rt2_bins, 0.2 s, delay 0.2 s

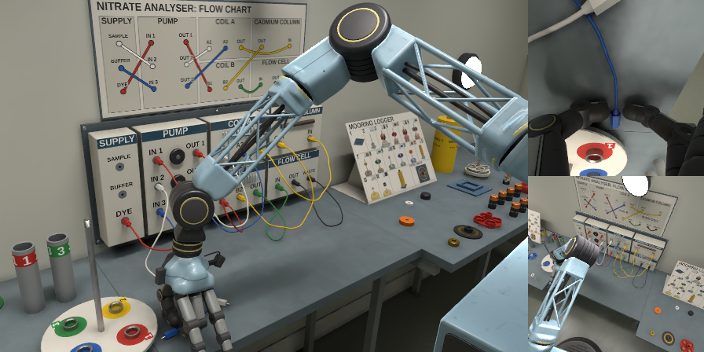R 658 311 7, -5 17 -98, -100 2 6, 17, tips 0 -21 158, 30 125 157, 0 19 160, -30 124 157. Base. Camera 13 701 652, 67 -65 -37, -68 -73 3

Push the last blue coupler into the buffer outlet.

0 128 128 128 128 128 128 230 128 129 128 128 128 128 128 126 128 128 128 128 128 128 128
